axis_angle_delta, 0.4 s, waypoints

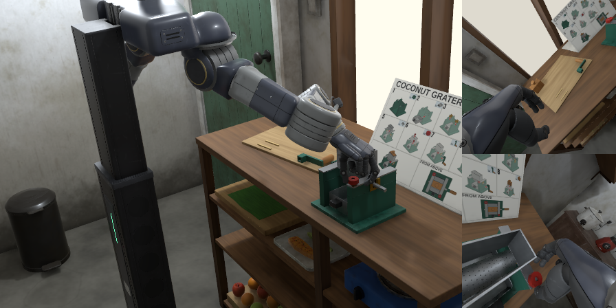R 400 -337 147, -1 0 -100, 52 -85 0, 37, tips 0 18 123, 24 70 125, 6 71 125, -10 40 66, -22 39 60. L 299 331 308, 1 0 -100, -98 20 -1, 33, tips 15 -23 124, 23 -71 126, 7 -71 126, -10 -41 66, -21 -39 60. Base. Camera -475 -1397 870, 40 82 -42, 87 -48 -10

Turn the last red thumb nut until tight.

right position: -2.8 1.1 0.0; rotation: 0.51 -0.77 0.38 0.5; gripper: 3.2; thumb: 1.6 0.5 0.1; index: 0.0 0.0 0.0; middle: -0.1 -0.1 -0.1; ring: 0.0 0.0 0.0; little: 0.0 0.0 0.0
left position: 0.5 0.2 -0.2; rotation: -0.47 0.28 -0.84 0.3; gripper: 3.2; thumb: 0.0 0.0 0.0; index: 0.1 0.0 0.0; middle: 0.0 0.1 0.0; ring: 0.0 0.0 -0.1; little: 0.0 0.0 0.0
base: 0.1 0.0 0.1
